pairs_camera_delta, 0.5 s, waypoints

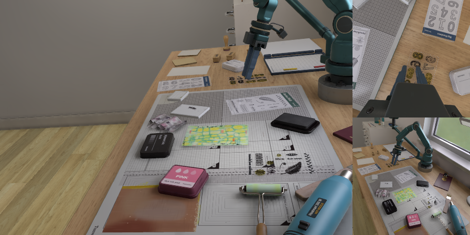R 237 -146 1206, -22 91 35, -14 -38 91, 25. Camera 412, -12 -91 -40

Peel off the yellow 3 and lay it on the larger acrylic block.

position x=+3 y=+16 z=+7 rotation rx=+0.0 ry=+0.0 rz=-0.1
